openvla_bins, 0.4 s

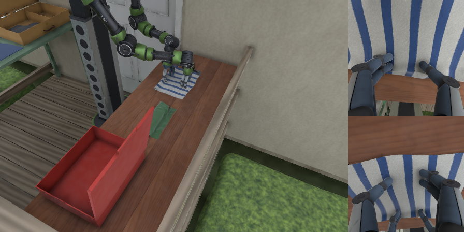R 82 -222 1515, -10 68 73, -45 62 -64, 55, tips 0 -37 145, 12 36 147, -12 35 147. L -36 -268 1553, 4 69 73, -45 66 -60, 55, tips 0 37 145, 12 -35 146, -12 -36 147. Base. Camera 973, 4 -68 -73

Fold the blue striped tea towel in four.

127 128 129 128 128 128 115 128 127 128 128 128 128 128 128 128 128 128 129 128 128 128 113 128 129 129 128 128 128 128 128 128 128 128 128
